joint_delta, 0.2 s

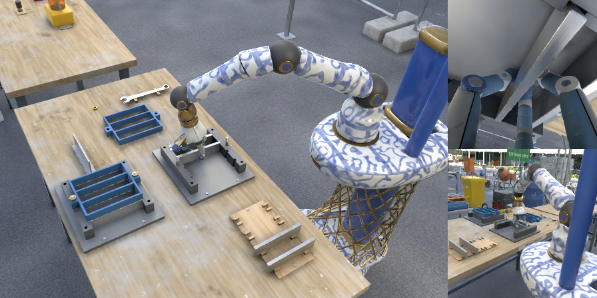R joints 10 60 -9 64 6 69 65, 580 -146 28, -23 3 -97, 10 -99 -5, 5, tips 0 -15 147, 9 5 144, -2 6 143. Torso joints 575. Base. Camera 935 849 1031, -30 -67 -68, -93 36 5

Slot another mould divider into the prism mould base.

R500499500504500497499495t500505498i496498498m503497498 B500500500
